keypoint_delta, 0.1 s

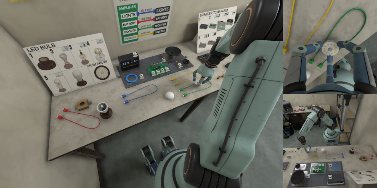R 387 547 469, 0 100 0, 51 0 -86, 43, tips 0 -29 147, 27 15 146, -25 15 147. Base. Head -23 56. Camera 587, 0 83 56, 100 0 0

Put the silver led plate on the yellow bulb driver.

R463478487504500485496500515t500505499i494497498m506496498 E500500
